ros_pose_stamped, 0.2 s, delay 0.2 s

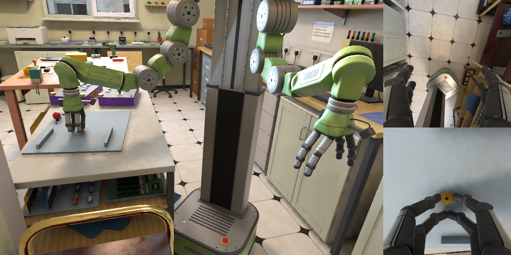R 488 -454 25, 0 0 -100, 78 62 0, 19, tips 19 -18 146, 18 18 146, -18 6 141, -18 -5 141. L 417 462 138, 0 0 -100, 79 -62 0, 126, tips 18 74 147, 18 -74 147, -18 -74 147, -18 74 147. Base. Camera 1109 442 494, -80 -45 -41, -50 86 3
right_pose: {position: {x: 0.4883, y: -0.4539, z: 0.0248}, orientation: {x: 0.433, y: 0.901, z: -0.001, w: 0.001}}
right_gripper: {position: 0.0192}
right_thumb: {thumb_x: 0.0185, thumb_y: -0.0176, thumb_z: 0.1460}
right_index: {index_x: 0.0184, index_y: 0.0176, index_z: 0.1459}
right_middle: {middle_x: -0.0184, middle_y: 0.0063, middle_z: 0.1415}
right_ring: {ring_x: -0.0184, ring_y: -0.0053, ring_z: 0.1413}
left_pose: {position: {x: 0.4167, y: 0.4621, z: 0.1383}, orientation: {x: 0.899, y: 0.438, z: -0.001, w: 0.000}}
left_gripper: {position: 0.1261}
left_thumb: {thumb_x: 0.0184, thumb_y: 0.0740, thumb_z: 0.1466}
left_index: {index_x: 0.0184, index_y: -0.0741, index_z: 0.1465}
left_middle: {middle_x: -0.0184, middle_y: -0.0741, middle_z: 0.1465}
left_ring: {ring_x: -0.0184, ring_y: 0.0741, ring_z: 0.1465}
base: {forward: 0.0000, left: 0.0000, turn_left: 0.000}

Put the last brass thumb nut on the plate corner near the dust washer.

right_pose: {position: {x: 0.4677, y: -0.4603, z: 0.0391}, orientation: {x: 0.355, y: 0.935, z: -0.001, w: 0.000}}
right_gripper: {position: 0.0042}
right_thumb: {thumb_x: 0.0185, thumb_y: -0.0022, thumb_z: 0.1400}
right_index: {index_x: 0.0184, index_y: -0.0053, index_z: 0.1367}
right_middle: {middle_x: -0.0184, middle_y: -0.0030, middle_z: 0.1373}
right_ring: {ring_x: -0.0184, ring_y: 0.0035, ring_z: 0.1380}
left_pose: {position: {x: 0.4168, y: 0.4621, z: 0.1382}, orientation: {x: 0.899, y: 0.438, z: -0.001, w: 0.001}}
base: {forward: 0.0000, left: -0.0001, turn_left: 0.000}
